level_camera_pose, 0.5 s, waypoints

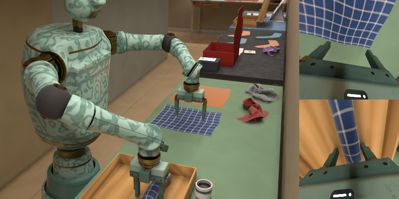R -4 682 875, 0 100 0, 94 0 -34, 68. L 177 630 1369, 0 100 0, 93 0 -37, 110. Base. Camera 1512, 0 38 93, 100 0 0
R499671469500600500594500466068 L544657592500600500593500463110 B500500500

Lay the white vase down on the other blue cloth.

R499660469501600498595499468071
